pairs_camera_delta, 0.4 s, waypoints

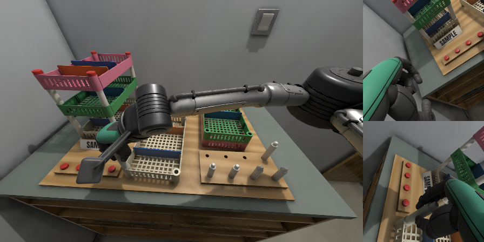R -168 97 331, -12 72 68, -91 -35 21, 9, tips 15 36 123, 24 60 124, 6 61 124, -10 43 56, -22 42 51. L -463 116 141, -1 77 64, -5 64 -77, 19, tips 17 -23 107, 17 -71 107, 7 -44 74, -10 -40 66, -21 -39 60. Base. Camera 1298, 1 -77 -64

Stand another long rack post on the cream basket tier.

R: position x=+1 y=+12 z=+10 rotation rx=-0.3 ry=+0.3 rz=-0.3 grip=-9 thumb thumb_x=+3 thumb_y=+23 thumb_z=-10 index index_x=-2 index_y=-11 index_z=-4 middle middle_x=+0 middle_y=-11 middle_z=-5 ring ring_x=+0 ring_y=+0 ring_z=+0 little little_x=+1 little_y=+0 little_z=+0 | L: position x=+0 y=+0 z=+1 rotation rx=-0.1 ry=-0.1 rz=-0.1 grip=+1 thumb thumb_x=+0 thumb_y=+0 thumb_z=+0 index index_x=+0 index_y=+0 index_z=+0 middle middle_x=+0 middle_y=+0 middle_z=+1 ring ring_x=+0 ring_y=+0 ring_z=+0 little little_x=+0 little_y=+0 little_z=+0 | base forward=+0 left=+0 turn_left=+0.0
